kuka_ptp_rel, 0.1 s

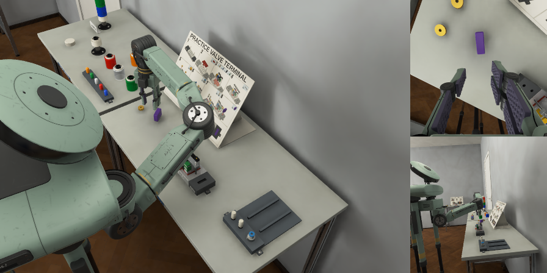R joints -16 105 -81 82 -76 101 60, 517 480 125, -1 -1 -100, 65 -76 0, 41. Torso joints 584. Base. Camera 152 -645 1115, 33 62 -71, 88 -47 1

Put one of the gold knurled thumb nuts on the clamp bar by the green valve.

PTP_REL {A1 -4.23, A2 -0.82, A3 -1.11, A4 -5.35, A5 -1.55, A6 -0.21, A7 -10.21}
